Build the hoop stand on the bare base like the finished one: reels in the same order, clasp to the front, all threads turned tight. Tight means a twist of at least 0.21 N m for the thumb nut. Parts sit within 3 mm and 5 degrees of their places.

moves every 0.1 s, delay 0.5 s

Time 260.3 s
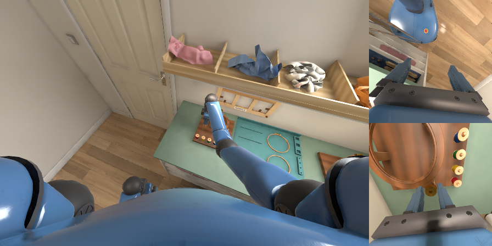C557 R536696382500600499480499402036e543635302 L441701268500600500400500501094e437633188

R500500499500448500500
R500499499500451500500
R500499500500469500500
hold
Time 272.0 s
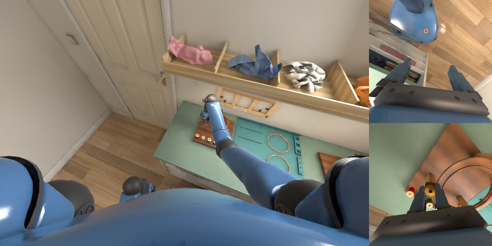C557 R537697382499600500594501535026e543635302 L441701268500600500400500501094e437633188

R499500499500494500500
R499500500500481500500
R499500500500467500500
R500500500500456500500
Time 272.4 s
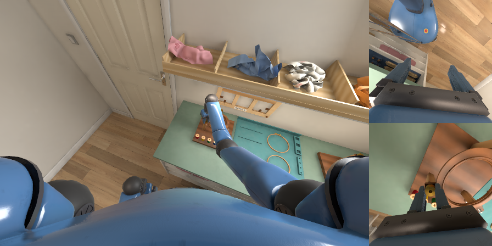C557 R537697382499600500597501526026e543635302 L441701268500600500400500501094e437633188

R500500499500450500500
R500499500500448500500
R500499500500448500500
R500500500500448501500
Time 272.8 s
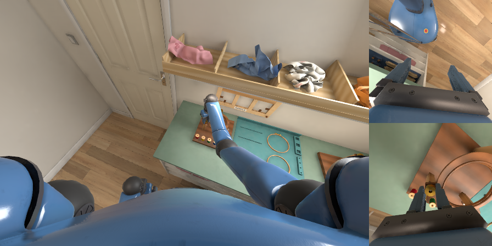C557 R536697382500600500592500539035e543635302 L441701268500600500400500501094e437633188

R500500500500447501500
R501500500500448500500
R500499500500448500500
R500500500500447500500
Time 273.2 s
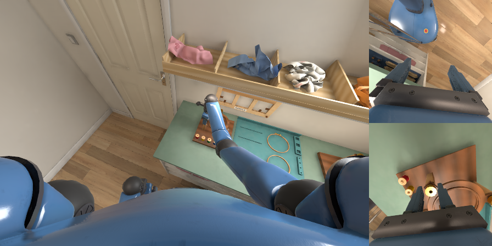C557 R536697382500600500543500590037e543635302 L441701268500600500400500501094e437633188

R500500500500447500500
R500500500500448500500
R500499500500448501500
R500499500500448501500
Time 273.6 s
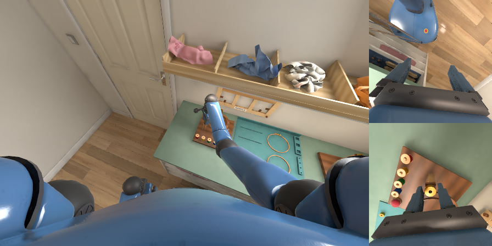C557 R536697382500600500466500594037e543635302 L441701268500600500400500501094e437633188

R500500500501447500500
R500500499501448500500
R500500499500448500500
R500500500500448500500
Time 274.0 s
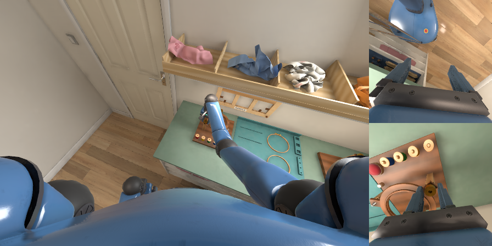C557 R536697382500600500409500541037e543635302 L441701268500600500400500501094e437633188

R500500500500447500500
R500500500500447500500
R500499500500448500500
R500499500500448500500
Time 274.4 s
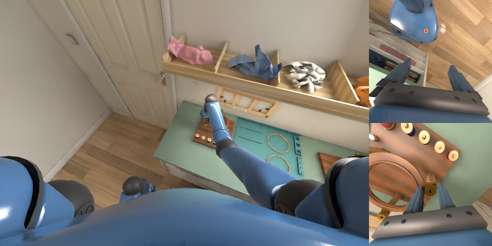C557 R536697382499600500407500463037e543635302 L441701268500600500400500501094e437633188

R500500500501447500500
R500500500501447500500
R500500500500448500500
R500500500500448500500
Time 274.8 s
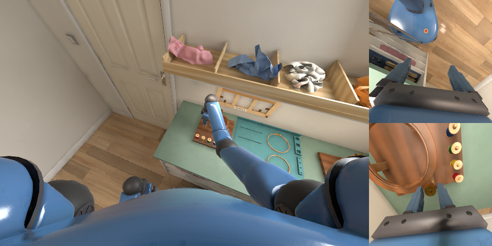C557 R536697382500600500461499408037e543635302 L441701268500600500400500501094e437633188

R500500500500448500500
R500499500500448500500
R500499499500451500500
R500500499500470500500
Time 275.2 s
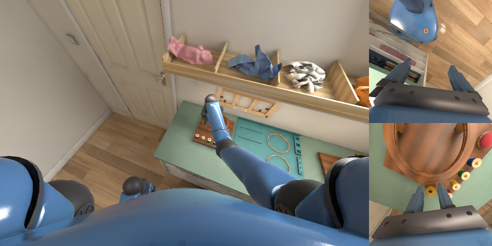C557 R536697382500600500540500408037e543635302 L441701268500600500400500501094e437633188

R500500500500490500500
hold
hold
R500500500500502500481
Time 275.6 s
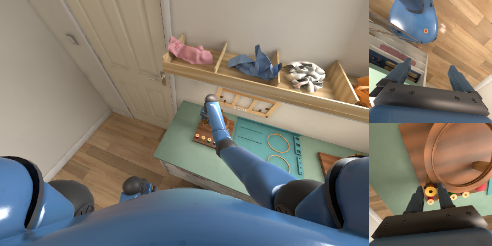C557 R536697382500600500593500464037e543635302 L441701268500600500400500501094e437633188

R500500499500506500500
R500500499500519500500
R500500500500533500500
R500500500500543500500
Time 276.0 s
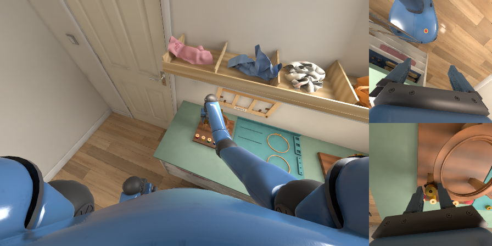C557 R536697382500600500600500490037e543635302 L441701268500600500400500501094e437633188

R500500500500549500500
R500500500500552500500
R500500500500553500500
R500500500500552500500
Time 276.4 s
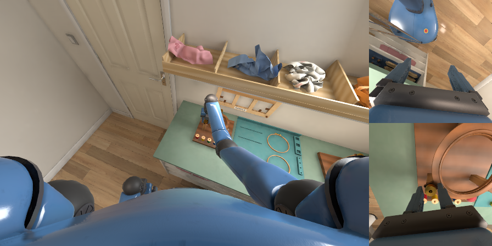C557 R536697382500600500597500476031e543635302 L441701268500600500400500501094e437633188

R500500500500552500500
R500500500500552500500
R500500500500553500500
R500500500500553500500
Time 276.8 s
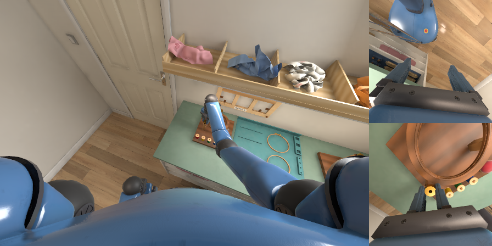C557 R536697382500600500558500418027e543635302 L441701268500600500400500501094e437633188

R500500500500553500500
R500500500500552500500
R500500500499552500500
R500500500499552500500
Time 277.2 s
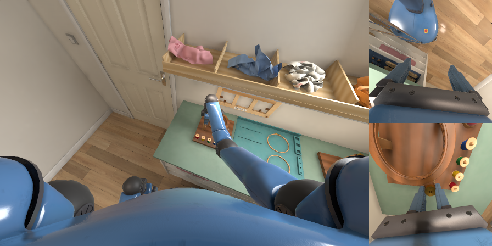C557 R536697382500600500482500402027e543635302 L441701268500600500400500501094e437633188

R500500499500553500500
R500500499500553500500
R500500500500550500500
R500500500499538500500
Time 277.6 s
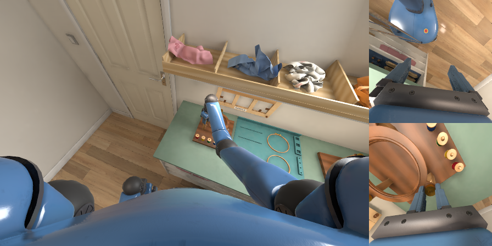C557 R536697382500600500417500444027e543635302 L441701268500600500400500501094e437633188

R500500500500524500500
R500500500500518500500
R500500500500517500500
R500500500500517500500
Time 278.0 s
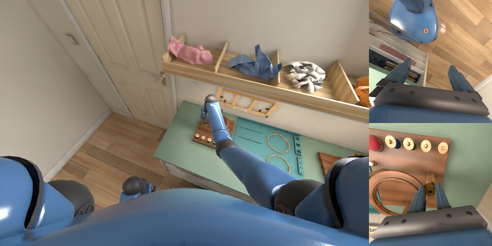C557 R536697382500600500402500521027e543635302 L441701268500600500400500501094e437633188

R500500500500520500500
R500500500500532500500
R500500500500545500500
R500500500500551500500
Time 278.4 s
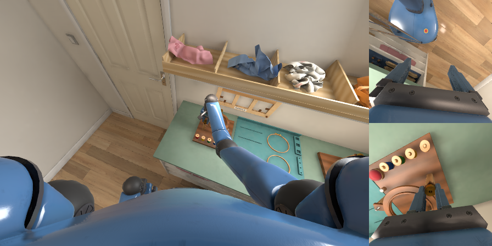C557 R536697382500600500421500561027e543635302 L441701268500600500400500501094e437633188

R500500500500552500500
R500500500500553500500
R500500500499553500500
R500500500499552500500
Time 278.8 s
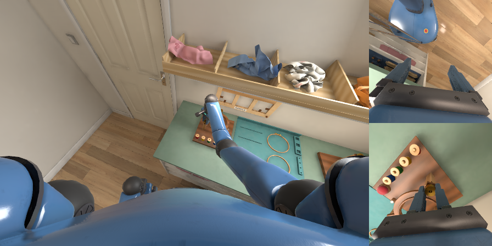C557 R536697382500600500447500585027e543635302 L441701268500600500400500501094e437633188

R500500499500552500500
R500500499500552500500
R500500500499549500500
R500500500499530500500
